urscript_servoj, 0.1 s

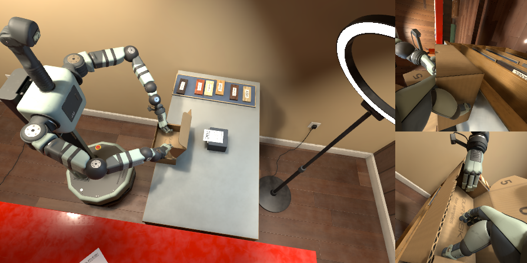R joints 83 23 79 66 41 -15 -111, 573 -50 874, 1 0 -100, 35 94 0, 67, tips 11 0 105, 16 77 106, 3 83 105, -10 82 102. L joints 84 44 70 95 16 6 -142, 568 113 881, 57 2 -82, -9 100 -3, 9, tips 9 -27 104, 17 -46 103, 3 -52 104, -10 -51 102. Torso joints 771. Base. Camera 756 -631 2179, -1 50 -86, 99 14 7
servoj([1.4537, 0.4038, 1.3789, 1.1595, 0.7092, -0.2576, -1.9402]) # right
rq_move(44) # right
set_thumb([0.011, 0.000, 0.105]) # right
set_index([0.016, 0.077, 0.106]) # right
set_middle([0.003, 0.083, 0.105]) # right
set_ring([-0.010, 0.082, 0.102]) # right
servoj([1.4575, 0.7607, 1.2245, 1.6550, 0.2749, 0.0963, -2.4705]) # left
rq_move(227) # left
set_thumb([0.009, -0.027, 0.104]) # left
set_index([0.017, -0.046, 0.103]) # left
set_middle([0.003, -0.052, 0.104]) # left
set_ring([-0.010, -0.051, 0.102]) # left
set_torso([0.771])
set_base([0.000, 0.000, 0.0000])

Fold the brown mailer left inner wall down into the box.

servoj([1.4332, 0.3852, 1.3604, 1.1250, 0.7122, -0.2636, -1.9484]) # right
rq_move(33) # right
set_thumb([0.013, -0.001, 0.105]) # right
set_index([0.017, 0.080, 0.106]) # right
set_middle([0.003, 0.081, 0.105]) # right
servoj([1.4309, 0.7424, 1.2126, 1.6279, 0.2496, 0.0986, -2.4967]) # left
rq_move(255) # left
set_thumb([0.014, -0.038, 0.101]) # left
set_index([0.017, -0.047, 0.103]) # left
set_middle([0.003, -0.053, 0.104]) # left
set_ring([-0.010, -0.050, 0.101]) # left
set_torso([0.769])
set_base([0.000, 0.000, -0.0001])
